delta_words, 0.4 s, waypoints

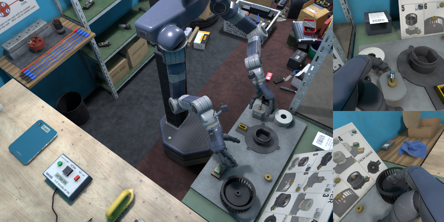R 182 993 458, 73 64 -23, -30 0 -95, 94, tips 15 -8 124, 23 100 126, 7 102 125, -10 40 66, -21 39 59. L 355 1102 733, -30 83 -48, -85 -1 53, 72, tips 15 -3 124, 24 -90 126, 6 -90 125, -10 -41 66, -21 -38 59. Base. Camera 2060, -8 82 57, 99 10 0

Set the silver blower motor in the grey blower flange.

R right 0 close 1t500500500i500503499m500500501r500500500l500500500 L left 2 up 8 near 1 tipaway 21 tipright 13t500501500i500500499m500500499r500500500l500500500 B500500500
